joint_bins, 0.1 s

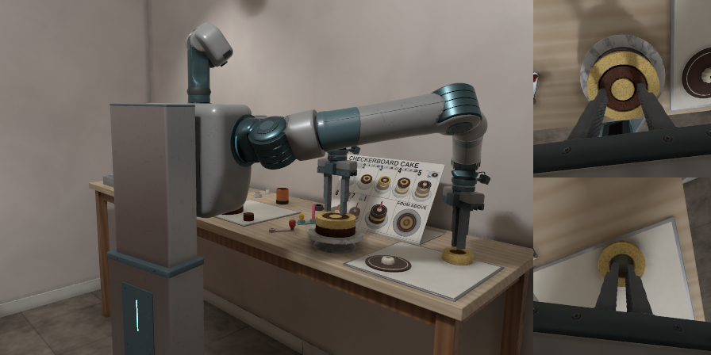R joints -52 113 26 89 -73 63 -130, 540 -607 59, 0 1 -100, -64 -76 0, 12. L joints 90 -14 -88 87 -90 91 -90, 454 -235 129, 0 0 -100, -19 -98 0, 52. Torso joints 714. Base. Camera -852 -869 475, 81 57 -17, 57 -82 1

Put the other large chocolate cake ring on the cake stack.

128 128 128 128 128 128 128 25 128 138 129 137 129 129 128 104 128 128 128 128
